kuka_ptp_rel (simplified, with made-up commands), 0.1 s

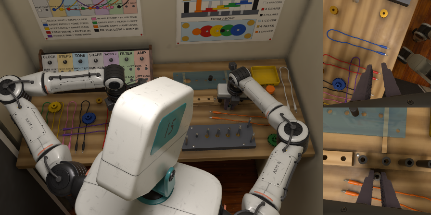R joints 92 19 -105 62 -88 68 -151, 633 -127 19, 20 6 -98, 26 -97 0, 16. L joints 115 56 -102 124 107 -90 22, 359 220 148, 0 0 -100, -70 -71 0, 23. Torso joints 362. Base. Camera -210 -135 1178, 54 20 -82, 30 -95 -3

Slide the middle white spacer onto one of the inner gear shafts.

R: PTP_REL {A1 0.84, A2 0.33, A3 0.29, A4 0.65, A5 0.27, A6 0.80, A7 0.18}
R: GRIP(0.4)
